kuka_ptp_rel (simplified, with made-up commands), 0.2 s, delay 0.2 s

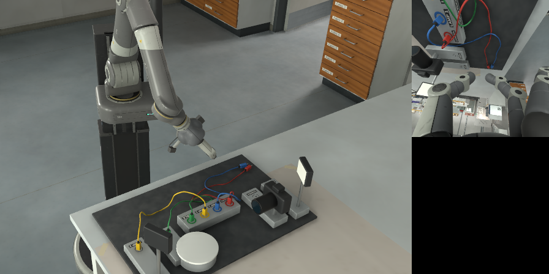R joints -11 17 4 128 -114 -53 -31, 429 262 208, -10 57 -81, -95 -30 -9, 21, tips 0 -23 176, 30 122 159, 0 21 178, -30 125 157. Torso joints 889. Base. Camera 1839 -154 1285, -79 23 -57, 25 97 4

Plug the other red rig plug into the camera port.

PTP_REL {A1 -5.24, A2 0.83, A3 1.91, A4 -1.76, A5 -2.99, A6 2.60, A7 4.76}
GRIP(21.2)
